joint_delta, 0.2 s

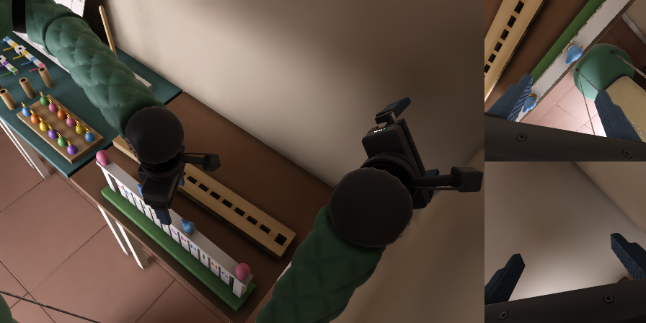R joints 14 10 11 137 14 -80 41, 705 -357 499, 95 -1 -32, -21 -77 -61, 110. L joints 67 27 -91 130 65 -95 40, 469 -42 270, 2 -1 -100, -89 -46 -2, 80. Torso joints 901. Camera 257 -351 919, 47 33 -82, 63 -78 5

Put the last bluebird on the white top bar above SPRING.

R501500500500500499500500 L487523544528523464696500 T499
